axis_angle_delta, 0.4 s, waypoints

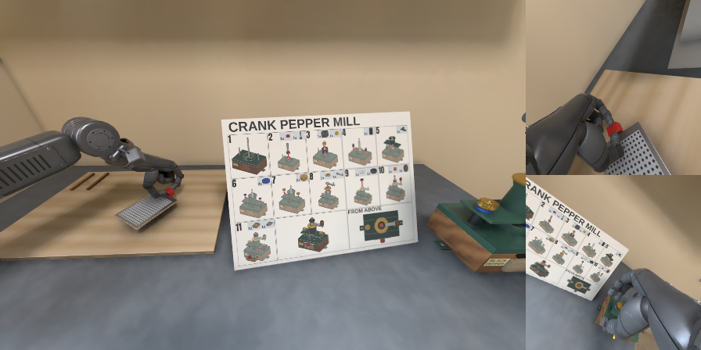R 402 -320 303, 0 0 -100, 100 1 0, 36, tips 15 21 124, 23 72 125, 6 72 126, -10 40 66, -21 39 60. L 653 264 43, 0 1 -100, -86 51 1, 6, tips 18 -32 106, 18 -61 108, 6 -45 63, -10 -42 57, -22 -41 51. Base. Head 0 17. Camera 216 0 367, 86 0 -52, 0 -100 0

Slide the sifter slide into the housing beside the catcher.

right position: 0.1 0.0 0.0; rotation: 0.06 -0.60 -0.80 0.6; gripper: 3.5; thumb: 0.0 0.0 0.0; ring: 0.0 0.0 -0.1; little: 0.1 0.0 0.0
left position: -2.3 -2.7 0.2; rotation: 0.00 0.01 -1.00 18.6; gripper: 0.0; thumb: 0.1 -1.2 -0.6; index: 0.2 1.2 -0.7; middle: 0.0 0.0 0.0; ring: -0.1 0.0 0.0; little: 0.0 0.0 0.1
base: 0.0 0.1 0.0
head: 0.1 0.2
